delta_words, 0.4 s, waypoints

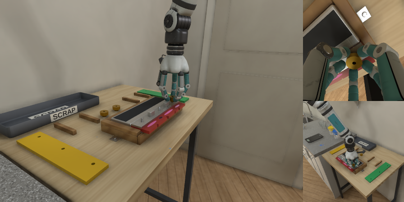R 82 192 629, 0 100 0, 86 0 -51, 31, tips 0 -23 147, 23 -7 147, 14 19 147, -14 19 147, -22 -7 147. Base. Camera 258, 1 32 95, 100 -3 0

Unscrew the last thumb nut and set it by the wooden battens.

R right 1 ccw 6 close 21t500509496i488503495m492489494r508490494l513504494
